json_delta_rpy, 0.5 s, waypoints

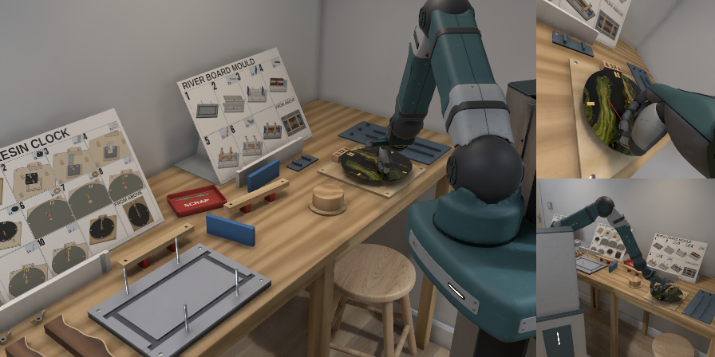R -87 -595 884, -2 -7 -100, -26 -96 7, 0, tips 18 37 106, 19 53 108, 6 44 67. Base. Camera 663 746 1682, -26 -84 -48, -95 30 0

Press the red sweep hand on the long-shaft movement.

{"arm": {"position": {"x": -5.6, "y": -24.5, "z": 31.0}, "thumb": {"thumb_x": 0.7, "thumb_y": 2.7, "thumb_z": -1.5}, "index": {"index_x": 0.1, "index_y": -1.7, "index_z": -1.6}, "middle": {"middle_x": 0.0, "middle_y": 0.2, "middle_z": 0.1}}}
